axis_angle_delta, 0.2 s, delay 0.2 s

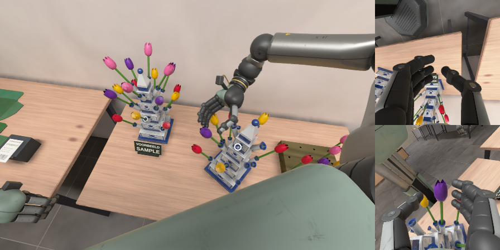R 382 -198 388, -51 76 -40, 85 37 -38, 56, tips 0 -37 145, 23 35 146, 0 36 147, -23 35 146. L 349 364 275, 10 -25 -96, 71 70 -11, 14, tips 0 16 145, 23 -15 146, 0 -15 147, -23 -15 147. Base. Head -19 55. Camera 122 -23 829, 53 -18 -82, -32 -95 0

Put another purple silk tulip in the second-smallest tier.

right position: 3.6 -7.2 0.6; rotation: -0.49 -0.81 0.32 9.6; gripper: 5.6; thumb: 0.0 0.0 0.0; index: 0.0 0.0 0.0; middle: 0.0 0.1 0.0; ring: 0.0 0.0 0.1
left position: 0.0 0.0 0.0; rotation: 0.33 -0.94 0.03 0.1; gripper: 1.4; thumb: 0.0 0.0 0.0; index: 0.0 0.0 0.0; middle: 0.0 -0.1 0.0; ring: 0.0 0.0 0.0
